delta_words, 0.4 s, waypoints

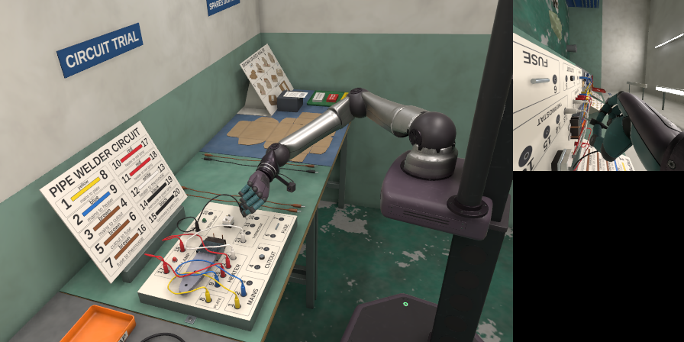R -94 696 967, -76 53 -38, 24 -32 -92, 0, tips 19 35 106, 19 55 108, 7 45 64, -10 43 57, -22 41 52. Base. Camera 1591, -3 50 87, 100 7 0

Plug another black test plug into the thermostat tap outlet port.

R left 1 down 14 ccw 3 tipleft 1t501504498i501495497m500500500r500500500l500500500 B500500500
